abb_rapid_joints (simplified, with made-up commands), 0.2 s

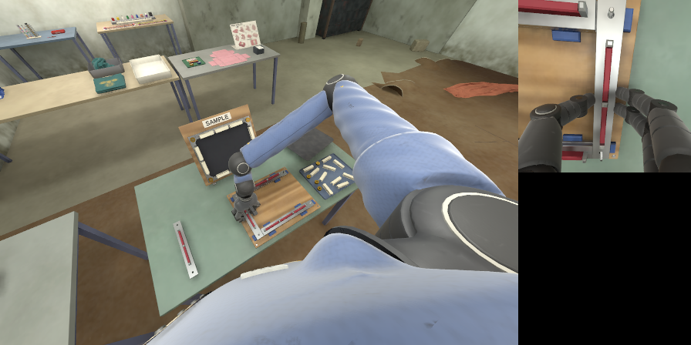R joints 79 33 -118 124 -64 -26 78, 490 -120 35, 1 3 -100, -14 99 3, 30, tips 0 -27 176, 15 26 178, -15 26 178. Torso joints 914. Base. Camera 125 -35 872, 56 -24 -80, -39 -92 0
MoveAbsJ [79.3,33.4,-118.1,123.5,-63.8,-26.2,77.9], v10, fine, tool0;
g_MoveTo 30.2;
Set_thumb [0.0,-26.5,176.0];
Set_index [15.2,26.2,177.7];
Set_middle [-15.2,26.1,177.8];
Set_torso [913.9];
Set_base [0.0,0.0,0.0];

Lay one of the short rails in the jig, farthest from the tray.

MoveAbsJ [79.3,33.5,-118.1,123.5,-63.7,-26.3,77.8], v10, fine, tool0;
g_MoveTo 15.9;
Set_thumb [0.0,-21.5,175.0];
Set_index [15.2,22.2,176.7];
Set_middle [-15.2,22.1,176.8];
